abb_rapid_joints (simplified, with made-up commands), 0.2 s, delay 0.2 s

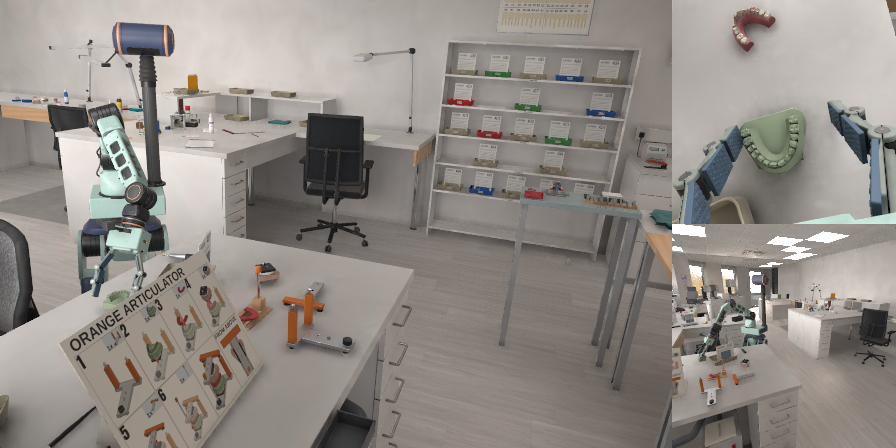R joints 4 55 19 73 117 -40 80, 775 -12 51, 49 -31 -82, -52 -85 1, 98. Torso joints 401. Base. Camera 2164 67 701, -88 35 -32, 35 93 5
MoveAbsJ [3.8,55.3,18.6,72.6,117.3,-39.7,80.4], v10, fine, tool0;
g_MoveTo 98.2;
Set_torso [401.3];
Set_base [0.0,0.0,0.0];

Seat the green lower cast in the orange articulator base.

MoveAbsJ [4.0,58.1,18.2,70.1,116.7,-38.6,80.0], v80, fine, tool0;
g_MoveTo 98.0;
Set_base [-0.1,0.1,0.0];
